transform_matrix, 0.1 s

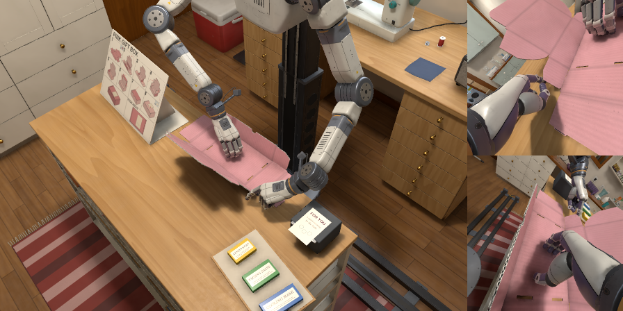R 347 105 857, 0 0 -100, 15 99 0, 58, tips 15 10 125, 22 85 125, 4 82 125, -13 83 122, -28 84 109. L 425 381 856, 18 -15 -97, -75 62 -24, 0, tips 33 -78 94, 29 -110 122, 5 -40 64, -10 -38 59, -22 -37 55. Base. Camera 955 1000 2092, -36 -53 -77, -77 63 -7
right matrix: -0.989 0.148 0.000 0.347 0.148 0.989 0.002 0.105 0.001 0.002 -1.000 0.857; gripper: 0.058; thumb: 0.015 0.010 0.125; index: 0.022 0.085 0.125; middle: 0.004 0.082 0.125; ring: -0.013 0.083 0.122; little: -0.028 0.084 0.109
left matrix: -0.636 -0.750 0.185 0.425 -0.772 0.617 -0.154 0.381 0.001 -0.240 -0.971 0.856; gripper: 0.000; thumb: 0.033 -0.078 0.094; index: 0.029 -0.110 0.122; middle: 0.005 -0.040 0.064; ring: -0.010 -0.038 0.059; little: -0.022 -0.037 0.055
base: 0.000 0.000 0.000

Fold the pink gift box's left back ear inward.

right matrix: -0.989 0.148 -0.002 0.347 0.148 0.989 0.001 0.103 0.002 0.001 -1.000 0.848; gripper: 0.043; thumb: 0.015 0.016 0.124; index: 0.021 0.083 0.125; middle: 0.004 0.084 0.126; ring: -0.013 0.082 0.122; little: -0.028 0.085 0.109
left matrix: -0.635 -0.750 0.183 0.413 -0.772 0.616 -0.155 0.372 0.003 -0.240 -0.971 0.863; thumb: 0.033 -0.077 0.094; index: 0.029 -0.109 0.122; middle: 0.006 -0.040 0.064
